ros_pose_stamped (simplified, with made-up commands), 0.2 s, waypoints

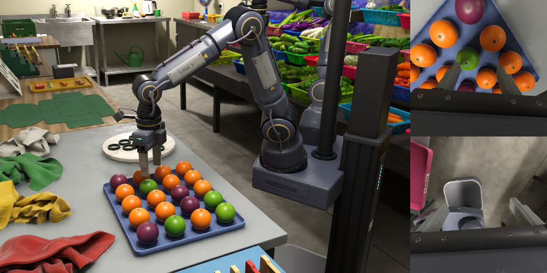R 385 -225 330, 0 0 -100, 0 -100 0, 110. L 275 566 88, 0 0 -100, 28 -96 0, 65. Base. Camera -442 1309 586, 54 -76 -37, -81 -58 0
right_pose: {position: {x: 0.3849, y: -0.2248, z: 0.3298}, orientation: {x: -1.000, y: 0.001, z: 0.001, w: 0.000}}
right_gripper: {position: 0.1100}
left_pose: {position: {x: 0.2752, y: 0.5655, z: 0.0880}, orientation: {x: 0.990, y: 0.141, z: 0.000, w: 0.002}}
left_gripper: {position: 0.0645}
base: {forward: 0.0000, left: 0.0000, turn_left: 0.000}

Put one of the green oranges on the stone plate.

left_pose: {position: {x: 0.2689, y: 0.5862, z: 0.0804}, orientation: {x: 0.989, y: 0.148, z: -0.001, w: 0.002}}
base: {forward: 0.0001, left: -0.0001, turn_left: 0.000}
